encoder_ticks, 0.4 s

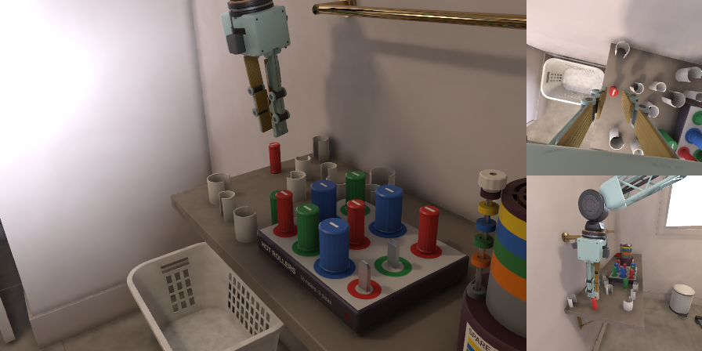R joints -6 68 43 -1 61 1, 1141 110 120, 13 0 -99, 9 -100 1, 39. Torso joints 153. Camera 635 -748 439, 44 80 -41, 86 -51 -7
1981,2821,2542,2038,2746,2062,39,153

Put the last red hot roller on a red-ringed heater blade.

1983,2818,2556,2047,2728,2057,39,154
